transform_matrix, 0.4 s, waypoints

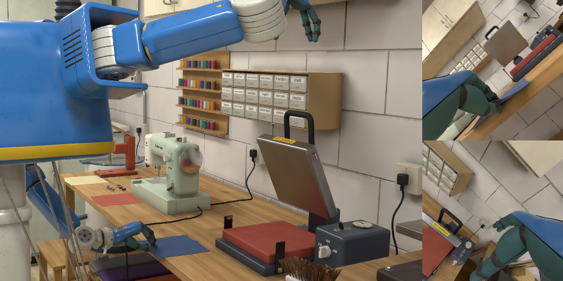R 597 -179 1417, 0 0 -100, 100 0 0, 96, tips 15 -12 123, 21 106 124, 4 106 125. L 339 168 771, 77 1 -64, -64 0 -77, 0, tips 15 -37 126, 21 -51 126, 4 -50 127. Camera -275 -1355 1346, 47 87 -14, 88 -47 2
right matrix: 0.000 1.000 -0.002 0.597 1.000 0.000 0.000 -0.179 0.000 -0.002 -1.000 1.417; gripper: 0.096; thumb: 0.015 -0.012 0.123; index: 0.021 0.106 0.124; middle: 0.004 0.106 0.125
left matrix: 0.009 -0.644 0.765 0.339 -1.000 -0.003 0.010 0.168 -0.004 -0.765 -0.644 0.771; gripper: 0.000; thumb: 0.015 -0.037 0.126; index: 0.021 -0.051 0.126; middle: 0.004 -0.050 0.127

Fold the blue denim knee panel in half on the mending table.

right matrix: 0.000 1.000 -0.001 0.598 1.000 0.000 -0.001 -0.179 -0.001 -0.001 -1.000 1.417
left matrix: 0.010 -0.805 0.593 0.352 -1.000 -0.005 0.010 0.169 -0.005 -0.593 -0.805 0.792; thumb: 0.017 -0.059 0.118; index: 0.020 -0.039 0.121; middle: 0.005 -0.041 0.122
